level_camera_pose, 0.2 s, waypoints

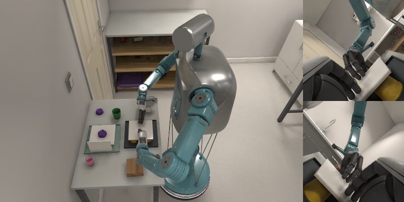R -74 1066 893, -14 77 -62, 3 -62 -78, 19, tips 15 24 125, 21 58 125, 5 57 124. L -70 1068 772, -20 77 60, 3 62 -78, 19, tips 15 -27 125, 20 -61 125, 4 -61 125. Base. Camera 1118, 0 70 71, 100 1 0
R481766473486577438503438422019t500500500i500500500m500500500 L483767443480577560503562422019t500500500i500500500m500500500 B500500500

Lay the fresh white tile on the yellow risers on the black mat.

R481768473486578439503438421003t501515496i499493498m500498499 L482768443480578559503561421004t500487496i500506498m500501500
